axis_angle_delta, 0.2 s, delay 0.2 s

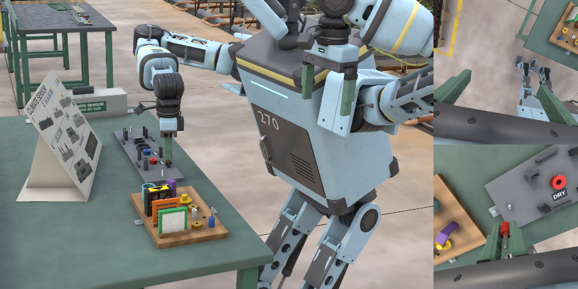R 356 -197 89, -1 1 -100, -41 -91 0, 14. L 282 367 402, 0 0 -100, 0 -100 0, 110. Base. Camera 1077 1249 754, -49 -79 -36, -86 51 4

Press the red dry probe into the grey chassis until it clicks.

right position: -0.9 -9.3 -0.7; rotation: -0.98 0.18 0.02 0.3; gripper: 0.0
left position: 0.0 0.0 0.0; rotation: 0.99 0.16 -0.03 0.1
base: 0.0 0.0 0.0
